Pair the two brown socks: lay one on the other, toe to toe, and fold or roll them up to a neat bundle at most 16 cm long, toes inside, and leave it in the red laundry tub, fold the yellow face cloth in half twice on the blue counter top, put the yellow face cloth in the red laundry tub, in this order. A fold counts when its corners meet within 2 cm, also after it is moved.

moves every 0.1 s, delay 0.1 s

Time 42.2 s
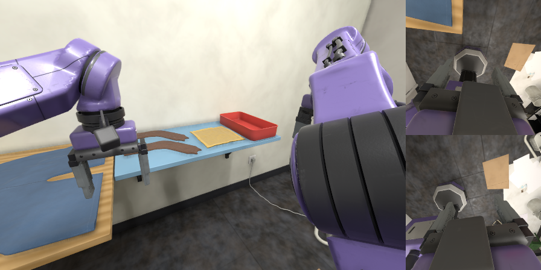C523 R572549346500600500593500536094e532520277 L458558319500600500593500536094e416529250 E479523

hold
R500498500 L500499500
R500495500e500495500 L500495500e500495500
R500490500e500490500 L500490500e500490500
R500484500e499484500 L500484500e499484500
R500479499e499478500 L500478499e499478500
R500473500e500474500 L500473500e500474500
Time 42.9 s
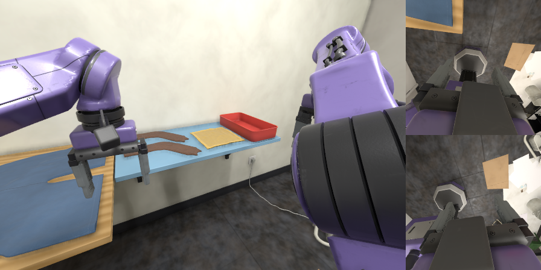C523 R572548346500600500593500536094e532519277 L458557319500600500593500536094e416528250 E479523

R500468500e503471500 L500468500e502470499
R500466500e504470500 L500466500e503470499
R500466500e503470499 L500466500e502470499
R500469500e501470500 L500469500e501470500
R500470500e500471500 L500471500e500471500
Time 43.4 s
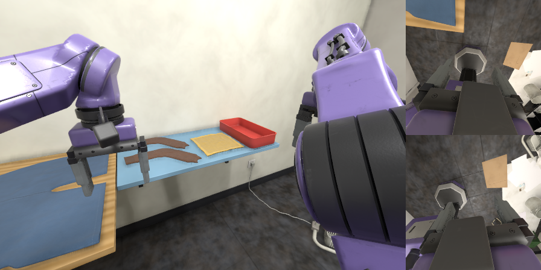C523 R572547346500600500593500536094e533518277 L458556319500600500593500536094e417527250 E479523

R500471500e500472500 L500471500e500472500
R500471500e500472500 L500471500e500472500
R500471500e500471500 L500470500e500471500
R500470500e500470500 L500470500e500471500
R500470500e500470500 L500470500e500470500
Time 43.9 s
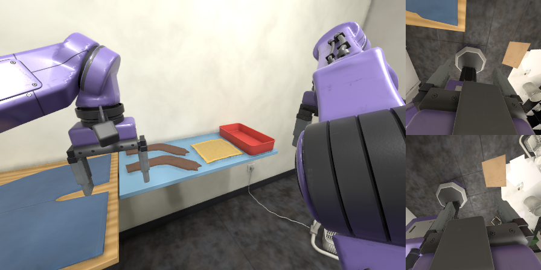C523 R572547347500600500593500536094e533518277 L458556319500600500593500536094e417527250 E479523

R500470500e500470500 L500470500e500470500
R500470500e500470500 L500470500e500470499
R500470499e500470500 L500470500e500470499
R500471499e500471500 L500470500e500470500
R500471500e499471500 L500471500e500471500
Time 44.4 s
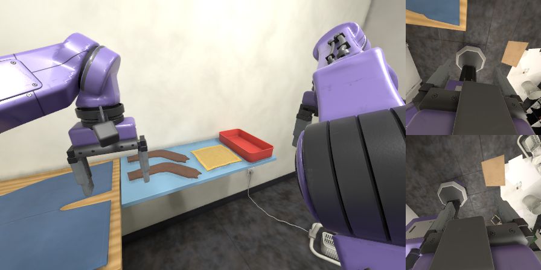C523 R572547346500600500593500536094e533518277 L458556319500600500593500536094e417527250 E479523

R500471500e500471500 L500471500e499471500
R500471500e500471500 L500471500e499471500
R500471500e500471500 L499471500e500471500
R500470500e500471500 L499470499e500471499
R500470500e500471500 L500471499e500471499
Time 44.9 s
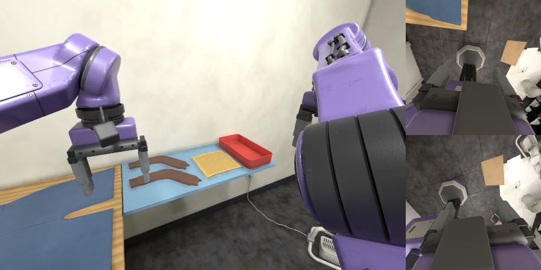C523 R572547346500600500593500536094e533518277 L458556319500600500593500536094e417527250 E479523

R500472500e500472500 L500472500e500471500
R500475500e498473500 L500475500e499473500
R500480500e496475500 L500480500e497475501
R500486500e496481500 L500485500e497482500
R499492499
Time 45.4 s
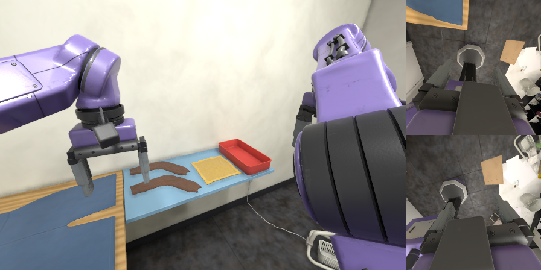C523 R572548347500600500593500536094e532519278 L458557319500600500593500536094e416528250 E479523

hold
R500498500
hold
hold
hold
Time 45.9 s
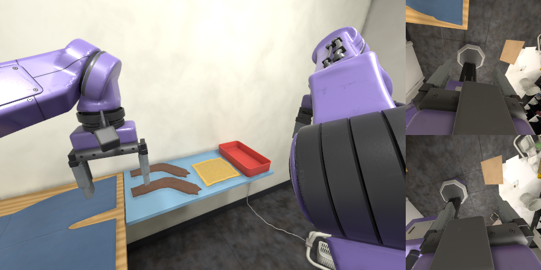C523 R572549346500600500593500536094e532520277 L458558319500600500593500536094e416529250 E479523

hold
B502500498
B507500490
B515500477
B524499463
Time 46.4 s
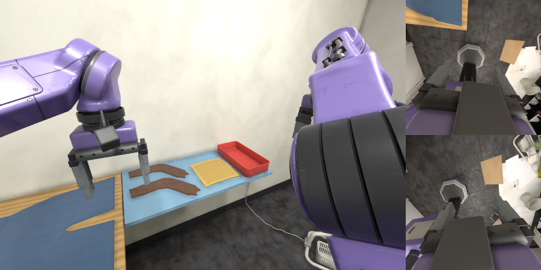C522 R572548347500600501593500536094e532520279 L458557319500600501593500536094e416529251 E479523

R501501503 L501501504 B532499451
B539498441
B544497433
R502500500 L501500501 B548497427
L502500501 B550497426
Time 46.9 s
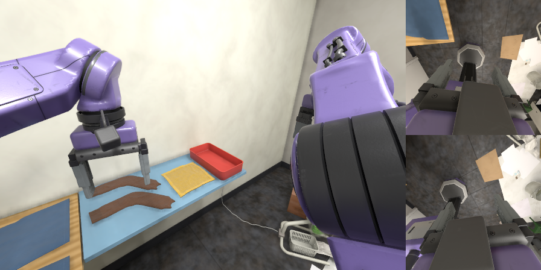C523 R572548346500600500593500536094e532520278 L458558319500600500593500536094e417529251 E479523

B552496423
B551496422
B549496427
B545497434
B541497441
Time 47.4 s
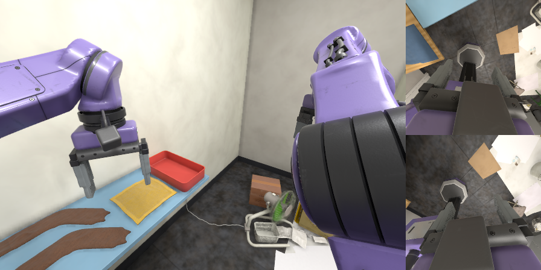C523 R572549346500600500593500536094e532519277 L458558319500600500593500536094e417529250 E479523

B534498450
B527498461
R499499498 L500499497 B519499473
B510499485
R498499498 L498499496 B505499498
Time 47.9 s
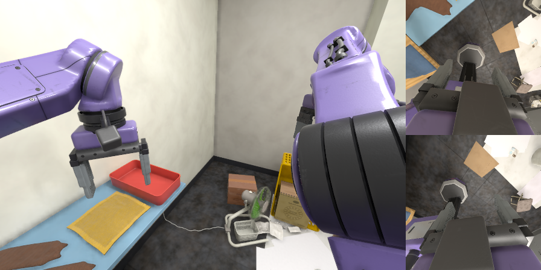C523 R572549346500600500593500536094e532519276 L458558319500600500593500536094e416528249 E479523

B510499510
B522500523
R497501504 B534501538
B545502551
R495501506 B553502559
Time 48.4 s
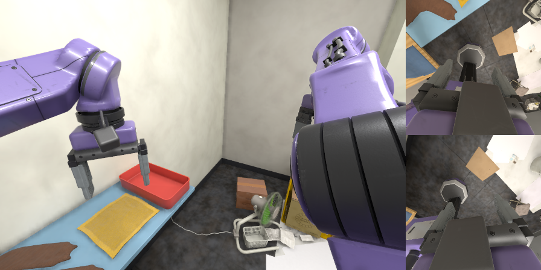C522 R572549346499600500593501536094e531520278 L457558319500600500593500536094e415529250 E479523

R496499502 L496500501 B560503565
B564504571
B567505574
B567505573
B565505570
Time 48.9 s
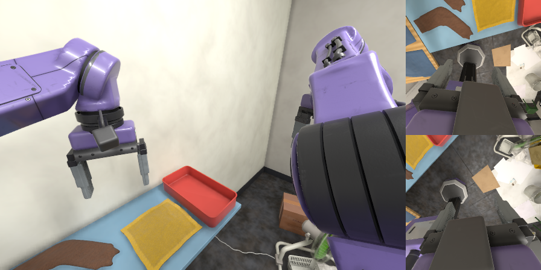C523 R572549347500600500593500536094e532520277 L457558318500600500593500536094e416528250 E479523

B560504565
B553504557
B545503547
B535502535
R502499497 B524502522
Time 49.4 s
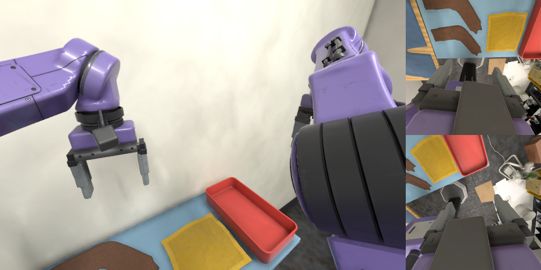C523 R572548347500600500593500536094e533520277 L457558318500600500593500536094e417528249 E479523

L503499498 B511501511
R504499495 L504498497
L504498496
hold
hold
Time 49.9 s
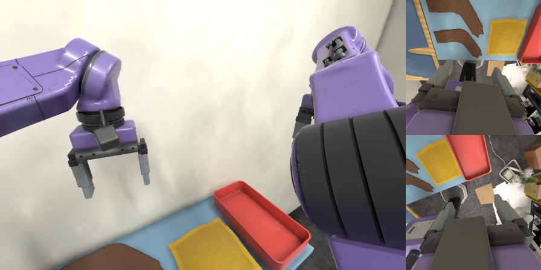C522 R572548346500600500593500536094e531520278 L458557319500600500593500536094e416529251 E479523

hold
hold
hold
hold
hold
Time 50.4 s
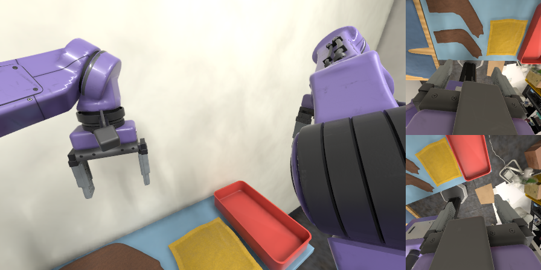C523 R572548346500600500593500536094e532520277 L458558319500600500593500536094e416529250 E479523

hold
B500500500
E504512
E512539
E523572
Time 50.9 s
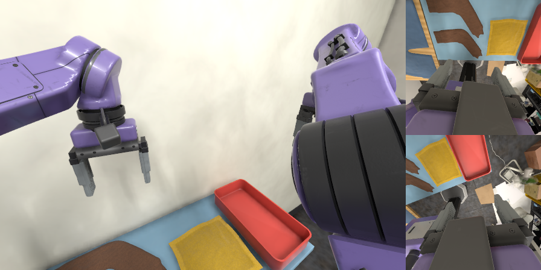C525 R574547345500600500594500534094e533519277 L459557319500600500594500534094e417527252 E479525

E532600
E536610
E533601
E524573
hold
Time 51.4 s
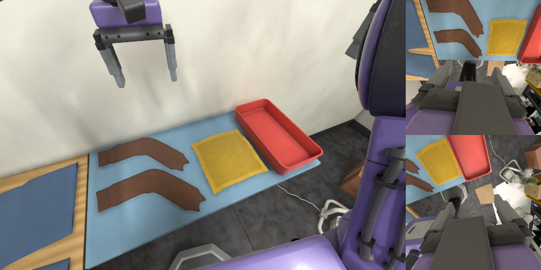C554 R592537336500600500598500519094e540508276 L474546329500600500598500519094e422517269 E489555

hold
hold
hold
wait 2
R500501501 L499501500500500500497
R503506507 L493508502
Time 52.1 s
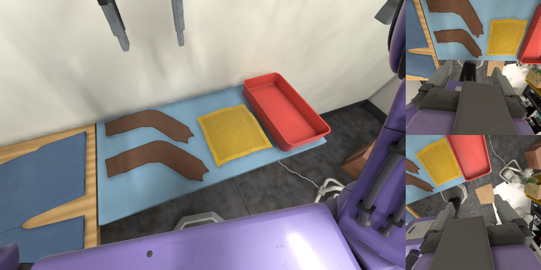C558 R594536335500600500599500517094e541507276 L476545331500600500599500517094e422516272 E490558

R506513515500500500494 L485517504501499500494
R509524527 L473532508502498500500
R508535536500500500494 L463544512503497500492
R495547537500503500500e495516528 L454555515503496500500
R482552531500506500500 L452557515503496500500
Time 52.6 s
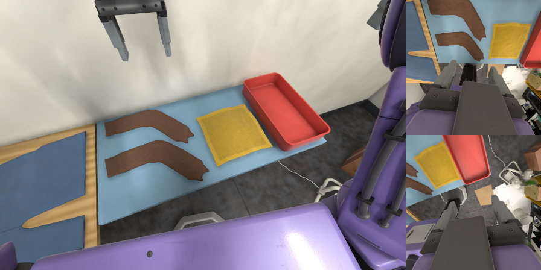C558 R596544344499600500599501517082e543510283 L467556334500600502598500519077e410522273 E490558

R480540519e487508507 L463543510
R486522509500504500500e502495493 L478524504
Re517486483
R501502499e525482480
R496505499500501500495e521485480 L497506501501499500493
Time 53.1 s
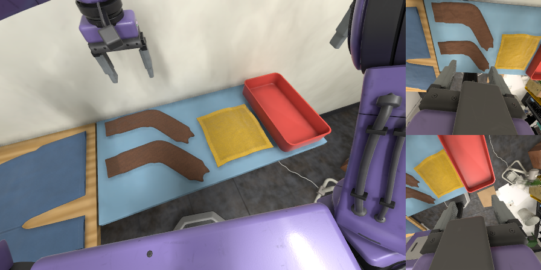C558 R591556350500600499599501511082e545510282 L456569337500600505598499522077e402527272 E490558

R476518499500504500500e500492483 L480525507502498500500
R455532498499508500495 L461545512503497500492
R440542496499511500500 L449558515503496500500
R435546494498513500495e469503484 L444563515503496500493
R436547493499513501500e483498481 L445564516504496500500
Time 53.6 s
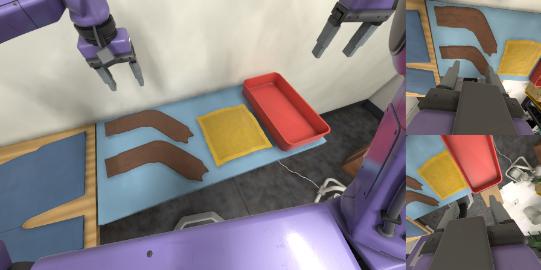C558 R578567350499600499600501502067e538508276 L445583340500600507597498525055e392535270 E490558

R438548493499513501496e497493481 L447564515504496500492
R437547493499512501500e506492485 L448564515504496500500
R436547493499512501495e511493491 L446565515504496501500
R434547493499512501500e515495498 L445566516504496501500
R434547493499512502495e516497505 L445565516504496501500
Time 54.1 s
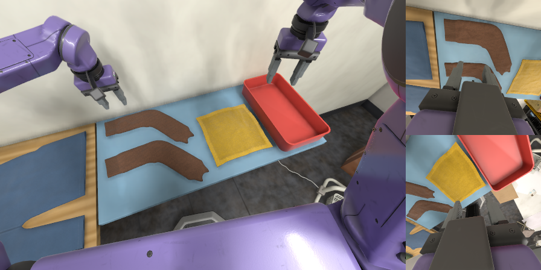C558 R552586347498600497599501484058e538506270 L423609347499599512595497530047e382548267 E490558

R435546493499512502500e512500512 L447562515504495501500
R436546493499512502495e509504519 L452557514504496501500
R436547493499513502500e504508523 L460547511503496501500
R435547493499513502500e498512527 L470535509
R435547494499513502500e493516529 L482520506
